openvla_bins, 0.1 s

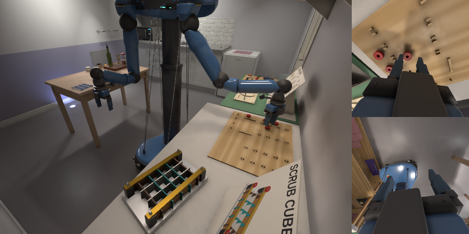R -477 -69 1088, -1 85 52, -90 -24 37, 94. L 546 35 945, -1 85 52, -93 18 -32, 37. Base. Camera 1400, 1 -85 -53

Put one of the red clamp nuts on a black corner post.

128 128 128 128 128 128 255 128 128 128 128 128 128 101 128 128 128
